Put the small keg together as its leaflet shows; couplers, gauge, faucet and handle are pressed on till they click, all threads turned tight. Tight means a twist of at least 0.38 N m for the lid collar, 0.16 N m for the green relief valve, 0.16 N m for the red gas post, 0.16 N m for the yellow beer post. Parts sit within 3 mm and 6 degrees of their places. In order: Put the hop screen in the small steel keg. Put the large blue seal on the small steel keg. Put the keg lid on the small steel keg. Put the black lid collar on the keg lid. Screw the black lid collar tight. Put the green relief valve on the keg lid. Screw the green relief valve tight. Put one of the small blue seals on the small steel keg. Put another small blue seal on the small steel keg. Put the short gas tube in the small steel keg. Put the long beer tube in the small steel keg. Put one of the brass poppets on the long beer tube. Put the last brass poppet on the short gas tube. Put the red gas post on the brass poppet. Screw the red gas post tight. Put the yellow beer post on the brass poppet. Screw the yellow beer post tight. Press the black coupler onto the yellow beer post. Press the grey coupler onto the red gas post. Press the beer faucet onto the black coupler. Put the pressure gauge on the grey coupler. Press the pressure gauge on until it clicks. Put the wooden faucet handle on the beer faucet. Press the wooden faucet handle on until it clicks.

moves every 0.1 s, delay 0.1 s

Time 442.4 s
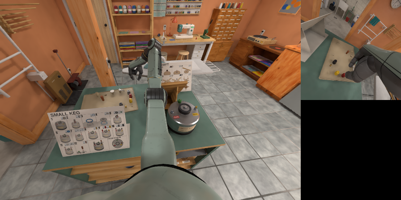C545 R473609418495600500401495509009t520536649i521576650m508552589r487549579e506588342 E521545

R500517500e500518500
R500519499e500520500
R500518499e500519500
R500517500e500517500
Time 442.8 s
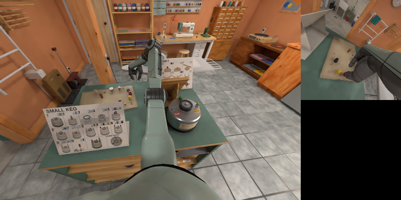C545 R473609418495600500401495509009t520536649i521576650m508552589r487549579e506588342 E521545

R500517500e500517501
R500517500e500517501
R500514500e500515501
R500508500e500510501
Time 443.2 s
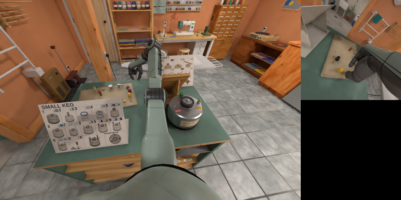C545 R473608418495600500401495509009t520536649i521576650m508552589r487549579e506587342 E521545

R500503500
hold
hold
hold
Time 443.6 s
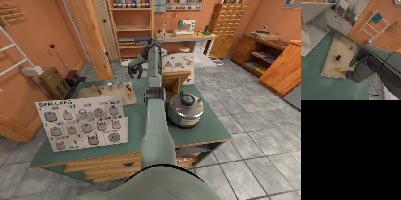C545 R473607418495600500401495509009t520536649i521576650m508552589r487549579e506586342 E521545

hold
R487505494
R472511487500499500500
R462516483500495499500
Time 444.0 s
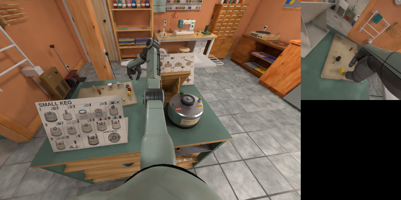C545 R469608416495600500401495509009t520536649i521576650m508552589r487549579e505589342 E521545

R458520482500491499500
R460525482500488500500
R465532484500487501500
R475540489500487501500
